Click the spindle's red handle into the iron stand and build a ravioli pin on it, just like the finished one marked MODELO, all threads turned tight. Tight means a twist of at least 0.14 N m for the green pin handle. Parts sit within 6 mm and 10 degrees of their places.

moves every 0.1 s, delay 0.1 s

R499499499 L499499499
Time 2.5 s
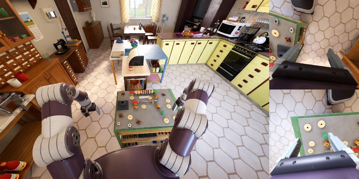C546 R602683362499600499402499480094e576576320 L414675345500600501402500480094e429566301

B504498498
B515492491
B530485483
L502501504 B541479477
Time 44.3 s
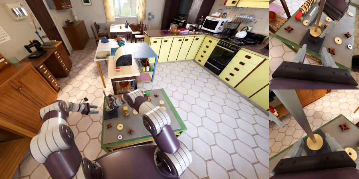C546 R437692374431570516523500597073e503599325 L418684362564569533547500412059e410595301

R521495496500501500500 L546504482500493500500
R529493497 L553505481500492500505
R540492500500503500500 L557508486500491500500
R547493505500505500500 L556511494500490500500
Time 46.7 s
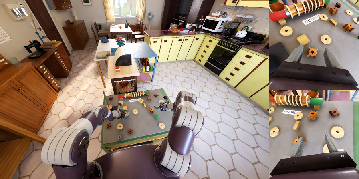C546 R568706387463570561585500552073e576604324 L479702369541570559583499444071e452602301

R530508496500507499500
R520504498500505499500
R509502499
R502500499
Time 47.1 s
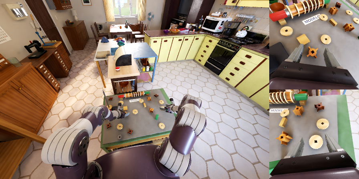C546 R580709387468570564590500544073e580607322 L479703369541570559583499444071e452602301

hold
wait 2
L499499499
R497498499 L498499499
L497499499
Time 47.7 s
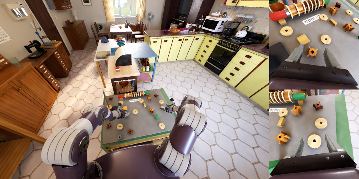C546 R580709387469570564590500544073e580607322 L479703369541570559583499444071e452602301

hold
hold
hold
L500504500
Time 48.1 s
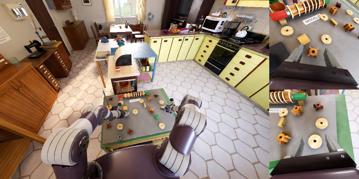C546 R579709387469570564590500544073e580607322 L478703369541570559583499444071e452602301

L501510501
L501515502
L501517503
L500514502
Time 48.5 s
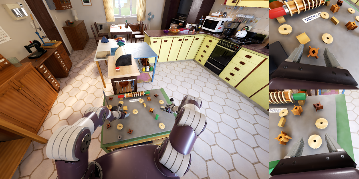C546 R579709387469570564590500544073e580607322 L479709370541570559583499444071e452608303

L500509500
hold
hold
hold
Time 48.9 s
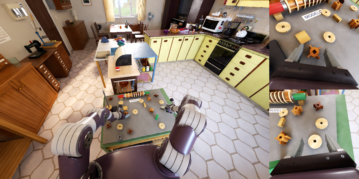C546 R579709387469570564590500544073e580607322 L479711370541570559583499444071e452610303

L499499499501501500460
L499499499501501500460
L499499499500500500476
hold
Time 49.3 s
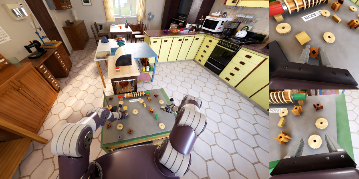C546 R579709387469570564590500544073e580607322 L479711370541569559583499444031e452610303

hold
L499501498500500500494
hold
hold
L500495499
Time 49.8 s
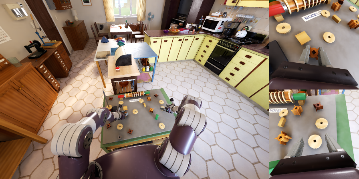C546 R579709387469570564590500544073e580607322 L479711370541569560583499443031e452610303

L499489499500500500500
L496479499
L493471496
L488462495
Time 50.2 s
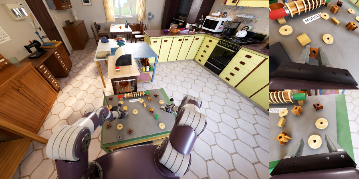C546 R579709386469570564590500544073e580607322 L478703370541569560583500444031e451603301

L483456494
L479453493
L476451492
L474450491
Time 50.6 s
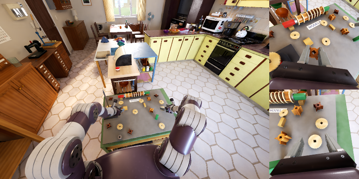C546 R579709387468570564590500544073e580607322 L469684367541569560583500444031e446586295

L473450491
L472449491
L472450491
L472450491
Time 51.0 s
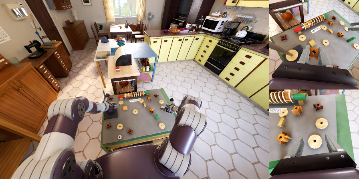C546 R579709387468570564590500544073e580607322 L458663364541568560583500444031e441569287

L473450491499501500500
L473449492
L472450493
L473452496
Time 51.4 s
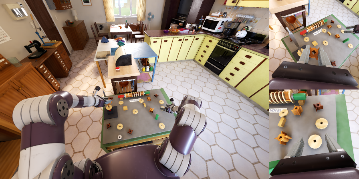C546 R579709387468570564590500544073e580607322 L447642361542569559582499443031e438555278

L474453501
L477459505
L481466507
L486476506
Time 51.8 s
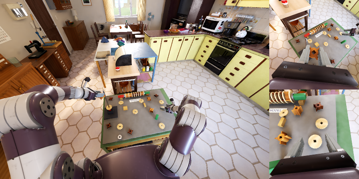C546 R579709387469570564590500544073e580607322 L438625363542569559582499443031e436549274

L491484505
hold
L498497500
hold
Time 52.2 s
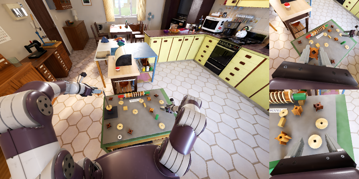C546 R579709387469570564590500544073e580607322 L435621364542569559582499443031e436549274

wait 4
R498503501 L501499502
R497507502 L502499507
R497511503 L504499514
R498512503 L506500518
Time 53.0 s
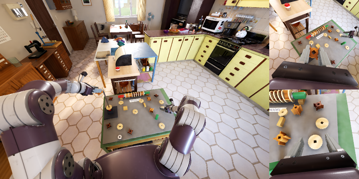C546 R579712388468570564590500544073e580610323 L437621368542569559582499443031e436550277

R498511502 L507500520
R499506500500500500477 L507500519
L505502513
L502504507
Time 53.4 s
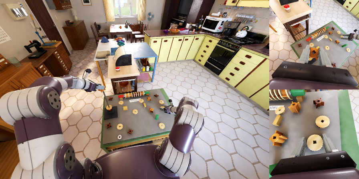C546 R578716388468570564590500544056e580613324 L440622375542569559582499443031e435552282

L500505503
R499499499500501500493 L500507500
L499505499
L499503499
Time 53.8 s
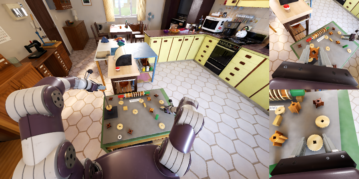C546 R578716388469570564590500544056e579613324 L440624377542569559582499443031e435553284

L499501499
hold
L499499498
hold
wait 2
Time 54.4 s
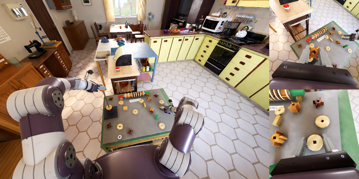C546 R578716388469570564590500544056e579613324 L440625377542569559582499443031e435554284

R499494499 L499502499
R498488499 L499506499
R493481499500498500500 L499516498
R485475498500496500500 L500526498
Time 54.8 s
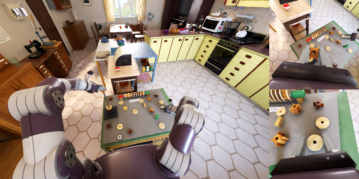C546 R577712388468570564590500544056e578609323 L440628377542569559582499443031e434555285

R474469497500493500500 L499538499
R465465496500490500500 L499546499
R456464495500487500500 L499551499
R450465494500485501500 L499552498
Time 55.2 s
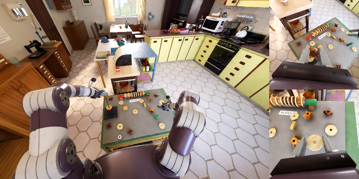C546 R564698387461571559583499555056e572596323 L440647377542569559582499443031e432563292

R446466493500484501500 L499552498
R445466493500484501500 L500552498
R445466493500484501500 L500551498
R445466493500484501500 L500549499
